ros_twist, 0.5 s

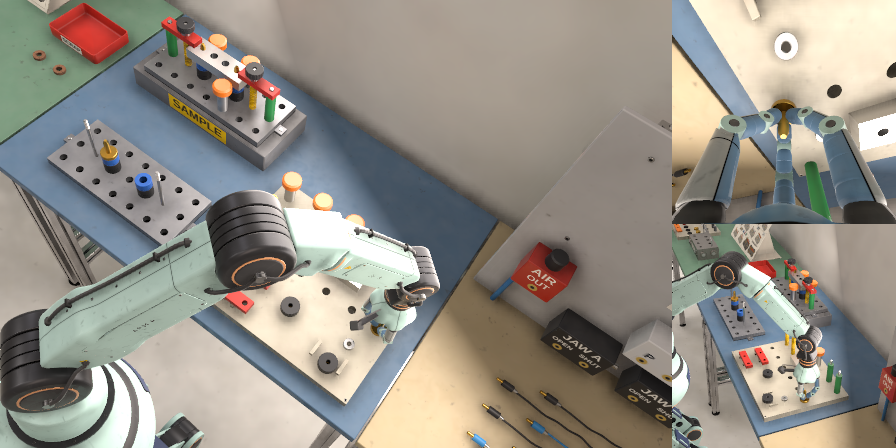R 438 -359 30, 1 0 -100, 79 61 0, 6, tips 0 -12 146, 10 5 146, -9 6 146. Base. Camera -61 -377 1149, 48 18 -86, 57 -81 16

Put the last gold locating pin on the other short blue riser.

twist: {linear: {x: 0.000, y: 0.000, z: 0.045}, angular: {x: 0.00, y: 0.00, z: 0.00}}
gripper: {position: 0.006}
thumb: {thumb_x: 0.000, thumb_y: 0.008, thumb_z: -0.007}
index: {index_x: -0.009, index_y: -0.005, index_z: -0.009}
middle: {middle_x: 0.008, middle_y: -0.006, middle_z: -0.008}
cmd_vel: {linear: {x: 0.000, y: 0.000}, angular: {z: 0.000}}
